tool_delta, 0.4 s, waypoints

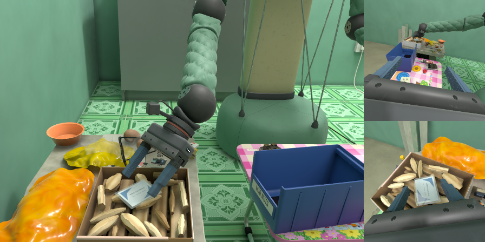R -70 409 553, -55 65 -52, -69 0 73, 80. L 586 275 828, -95 18 -25, -23 13 96, 110. Camera 503, 2 43 90, 100 -4 0

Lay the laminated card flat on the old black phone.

R492500515500500500500 L500500500500500500500
